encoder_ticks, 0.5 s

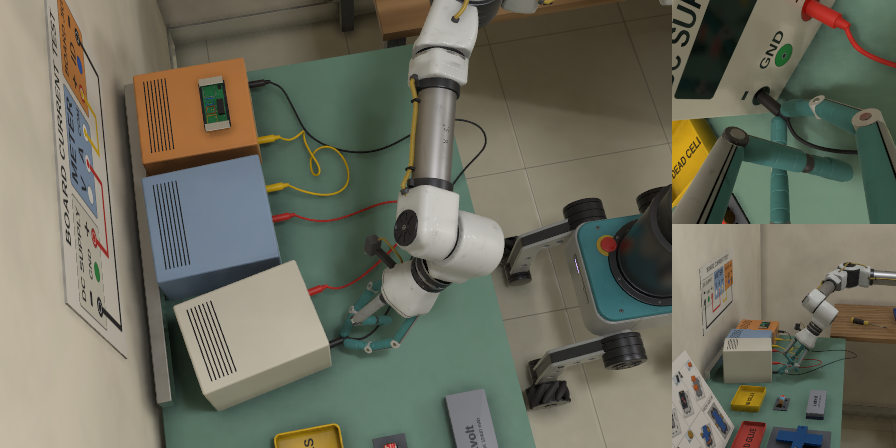R joints 100 6 -98 82 -120 68 71, 680 170 41, 57 13 -81, -79 -18 -59, 33, tips 0 53 155, 7 -1 199, -8 -1 200. Torso joints 255. Camera 719 504 1351, -4 -37 -93, -99 15 -2
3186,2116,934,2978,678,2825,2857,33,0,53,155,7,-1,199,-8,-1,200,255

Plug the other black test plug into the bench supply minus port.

3187,2116,934,2978,678,2826,2857,45,0,53,155,16,6,199,-16,6,200,255
